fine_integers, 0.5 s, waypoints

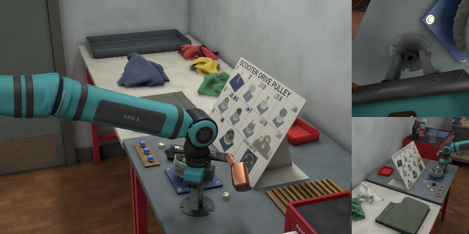R 673 -185 18, 0 0 -100, 80 59 0, 40. Base. Camera -27 -1053 786, 53 74 -42, 81 -59 -1
67309,-18502,1835,14139,28051,-20,4024,0,0,0

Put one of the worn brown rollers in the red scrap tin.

67392,-18108,5366,14145,28066,-18,4047,1,-1,1
